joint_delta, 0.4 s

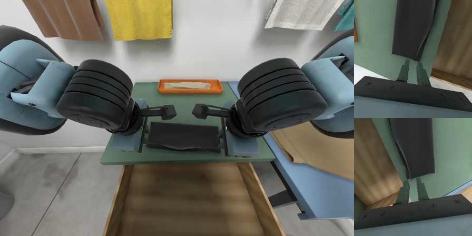R joints 151 37 -99 132 90 -84 8, 434 -131 868, 32 -3 -95, 94 -7 32, 20. L joints 147 33 -96 129 84 -83 2, 452 94 868, 37 -4 -93, -92 8 -38, 20. Torso joints 251. Base. Head 0 45. Camera 242 0 1154, 71 0 -71, 0 -100 0

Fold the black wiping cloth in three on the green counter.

R479496513382577486381504 L484480516361601481372499 B500500500 E500499
